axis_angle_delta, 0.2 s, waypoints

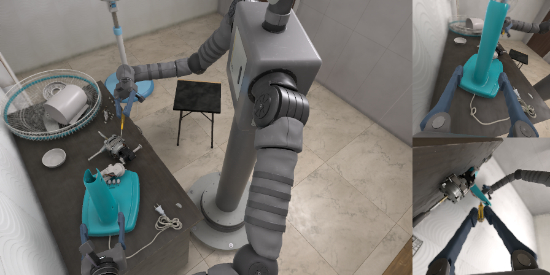R 514 -71 878, -3 100 0, -85 -3 52, 13. L 521 383 892, 26 -88 -40, -96 -28 0, 90. Camera 293 672 1675, -10 -61 -79, -99 8 7

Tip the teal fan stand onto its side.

right position: 0.0 0.0 0.0; rotation: 0.98 0.21 -0.03 0.1; gripper: 0.0
left position: 0.2 -0.5 -0.2; rotation: -0.51 -0.49 -0.71 0.7
